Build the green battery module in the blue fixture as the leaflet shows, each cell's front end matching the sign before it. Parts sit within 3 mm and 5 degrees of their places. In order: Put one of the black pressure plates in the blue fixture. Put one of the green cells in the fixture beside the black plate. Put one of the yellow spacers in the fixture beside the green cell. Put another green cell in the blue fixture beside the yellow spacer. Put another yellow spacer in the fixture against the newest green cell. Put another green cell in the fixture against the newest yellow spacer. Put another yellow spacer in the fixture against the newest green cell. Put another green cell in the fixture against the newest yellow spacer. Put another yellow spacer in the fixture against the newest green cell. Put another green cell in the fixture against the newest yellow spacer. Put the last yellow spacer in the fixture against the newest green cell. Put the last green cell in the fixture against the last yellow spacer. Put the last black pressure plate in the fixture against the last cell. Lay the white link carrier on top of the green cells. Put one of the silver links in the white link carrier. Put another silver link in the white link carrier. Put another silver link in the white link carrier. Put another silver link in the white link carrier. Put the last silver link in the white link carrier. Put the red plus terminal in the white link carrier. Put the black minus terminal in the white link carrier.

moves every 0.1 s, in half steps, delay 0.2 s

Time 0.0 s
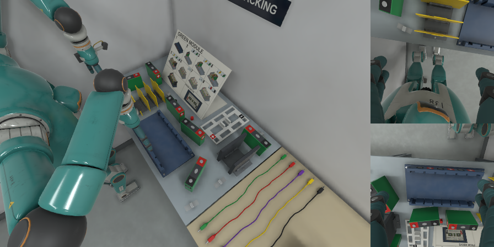C558 R453630321501600500433501574126t500425646i512574647m488574647e445578247 L403626386499600500568500426126t500575645i512426647m488426647e346531418

hold
B500499500
B500496501
B500493502
B500489503
B499485504
B499481504
B499478505
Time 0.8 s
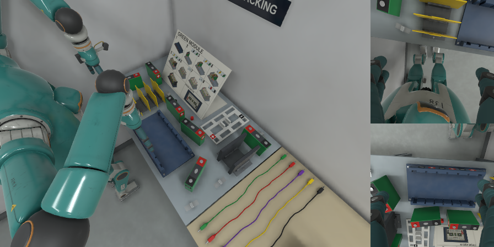C558 R456630318501600500433501574126t500425646i512574647m488574647e448578244 L406626384499600500568500427126t500575645i512426647m488426647e349531414

B500475506
B500473507
B499470507
B499468508
B499466509
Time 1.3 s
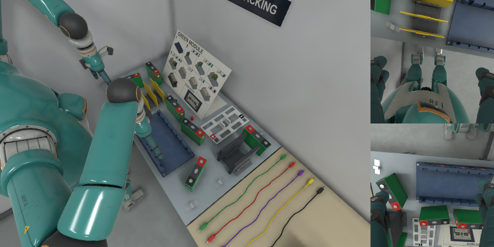C558 R466630311501600500431501572126t500425646i512574647m488574647e460578236 L414626374499600500570500428126t500575645i512426647m488426647e356531404

B499464509
B499463509
B499462509
B499462509
B499462510
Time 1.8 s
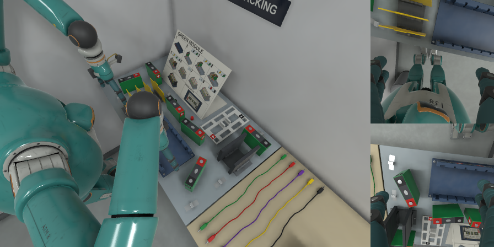C558 R480630300501600500428501570126t500425646i512574647m488574647e476578225 L426626362499600500572500431126t500575645i512426647m488426647e367531390

B499462510
B499462509
B499463509
B499464509
B500466508
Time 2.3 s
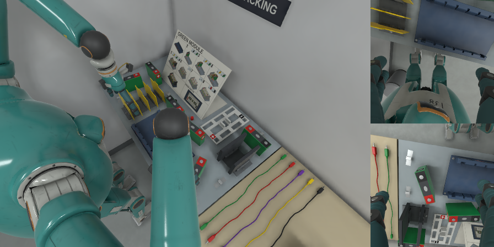C558 R493630290501600500426501567126t500425646i512574647m488574647e494578215 L437626350499600500574500433126t500575645i512426647m488426647e379531375

B500469507
B499471507
B499473507
B499476506
B499479505
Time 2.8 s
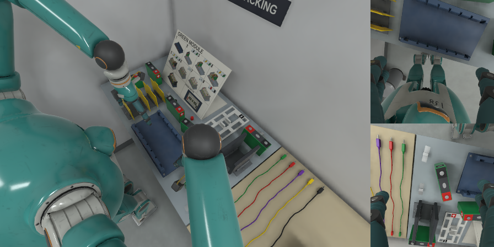C558 R508630281501600500424501565126t500425646i512574647m488574647e509578206 L450626339499600500577500436126t500575645i512426647m488426647e389531363

B500482505
B500486504
B500490502
B500494501
B500497501
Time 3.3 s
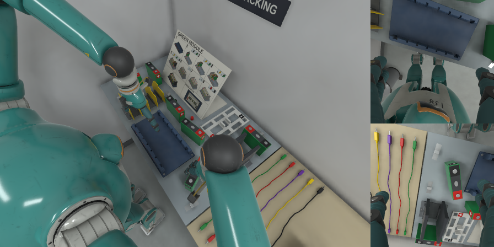C558 R515630276501600500423501564126t500425646i512574647m488574647e517578202 L456626334499600500578500437126t500575645i512426647m488426647e395531357

hold
hold
hold
hold
R507500501t500502500i500498500m500498500
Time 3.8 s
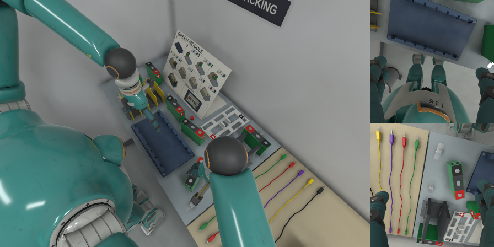C558 R515630276501600500423501564126t500425646i512574647m488574647e517578202 L456626334499600500578500437126t500575645i512426647m488426647e395531357

R514502502t500511500i500489500m500489500
R511502502t500512500i500488500m500488500
Rt500511500i500489500m500489500
Rt500508499i500490499m500490499
Rt500506500i500489500m500489500
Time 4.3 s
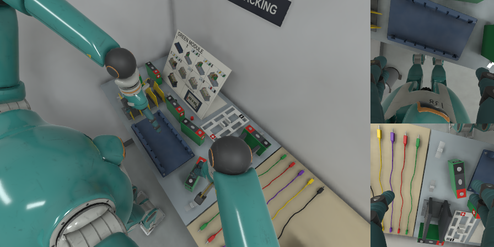C558 R517630277501600500423501564106t500438646i512561647m488561647e517578202 L456626334499600500578500437126t500575645i512426647m488426647e395531357

Rt500505500i500489500m500489500
Rt500506500i500488500m500488500
Rt500507500i500489500m500489500
Rt500508500i500489500m500489500
Rt500508500i500488500m500488500
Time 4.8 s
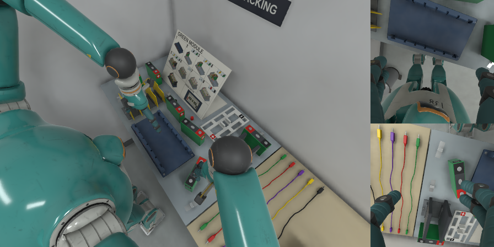C558 R517630277501600500423501564080t500447646i512544647m488544647e517578202 L456626334499600500578500437126t500575645i512426647m488426647e395531357

R502500501t500509500i500488500m500488500
R504500501502502501500t500509500i500488500m500488500
R510500501502504501500t500509500i500488500m500488500
R513502501503506500500t500510500i500495500m500495500
R517502502504506501500t500512500i500495500m500495500
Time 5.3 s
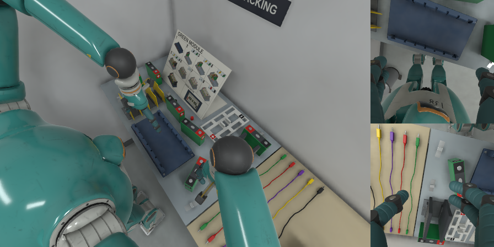C558 R518630277500600501424500565051t500460646i512528647m488528647e517578202 L456626334499600500578500437126t500575645i512426647m488426647e395531357

R520502502504508501500t500512500i500497500m500497500e504514495
R521504503504508501500t500502499i500497499m500497499e505518497
R524504506506508502500t500508498i500492498m500492498e505518497
R529506507506510505500t500502500i500499500m500499500e505518497
R532508506506512505500t500509498i500495499m500495499e507520498
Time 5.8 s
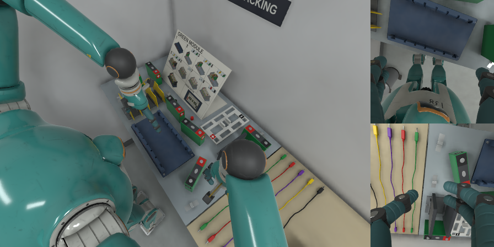C558 R524631278498600506429495571033t500471645i512522646m488522646e518582201 L456626334499600500578500437126t500575645i512426647m488426647e395531357

R532512506506512505500t500501501i500503501m500503501e508524499
R532512509507510504500t500501501e509526502
R533516513506510505500t500499501e512526505
R534518516506510505500e515530510
R533516521506510505500e516530512
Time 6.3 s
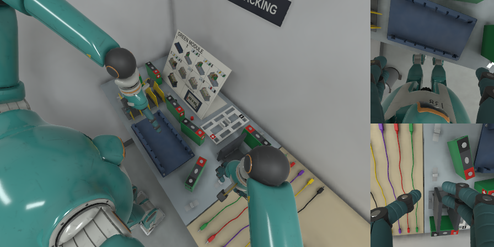C558 R533635281494599512438487577032t500475646i512523647m488523647e521588201 L456626334499600500578500437126t500575645i512426647m488426647e395532357

R530520521505508507500e518528516
R530524524505506507500e518526521
R529524528503506505500e517524526 Le502504504
R526524534502506504500e519522530
R525518535502504504500e519514536
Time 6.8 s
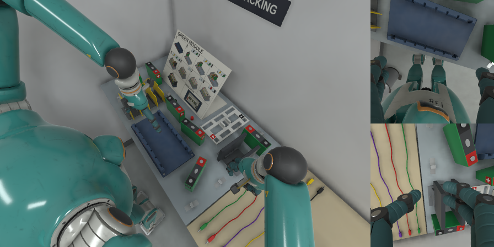C558 R541640287489598516444480580032t500475645i512524647m488524647e525596207 L456626334499600500578500437126t500575645i512426647m488426647e396532358

R521528537499502504500e521518540
R519524538499500502500e520510541
R519520538497500500500e517504541
R518518537497500500500e515500540
R517514539496500499500e516494546
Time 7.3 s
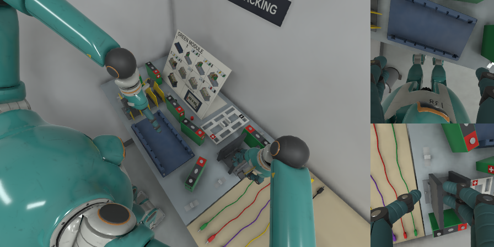C558 R547646297486598515446480582032t500475645i512524647m488524647e531600217 L456626334499600500578500437126t500575645i512426647m488426647e395532357

R515516537494498498500e514494544
R516506536494498495500e511488542
R515504532494498492500e510486540
R515504529494498492500e508484539
R517500526494498492500e505482537
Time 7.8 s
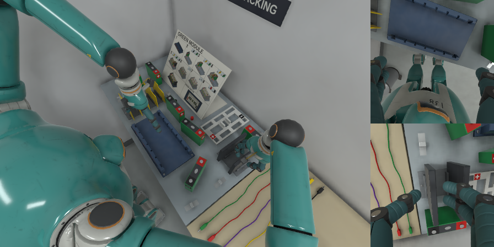C558 R551649307490599509444487582032t500475645i512524647m488524647e534597229 L456626334499600500578500437126t500575645i512426647m488426647e395532357

R516496524494498492500e504482535
R514496520494500492500e504484532
R512498516495500493500e503484527
R512494513495500493500e500482521
R512492511495500493500e500484518
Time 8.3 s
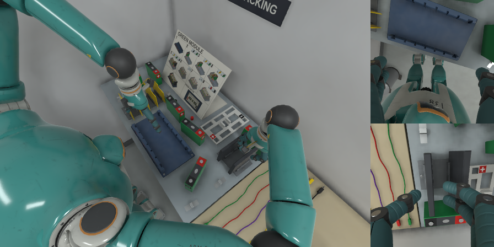C558 R556648312497600503442496582032t500475645i512524647m488524647e535593238 L456626334499600500578500437126t500575645i512426647m488426647e395532357

R509494508497498495500e500486516
R508498507498498496500e501492511
R506494505500500497500e499492507
R502500501
hold
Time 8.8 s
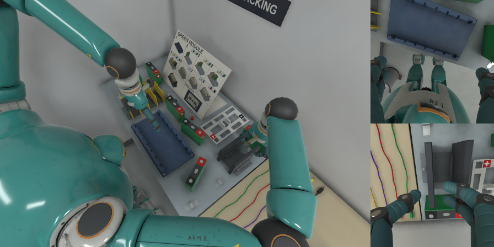C558 R558647314501600501442500581032t500475645i512524647m488524647e535589242 L456626334499600500578500437126t500575645i512426647m488426647e395532357

hold
hold
hold
R501526498t500501500i500499500m500499500
R501552496498500499500t500505499i500496499m500496499
R501564496t500503500i500497500m500497500
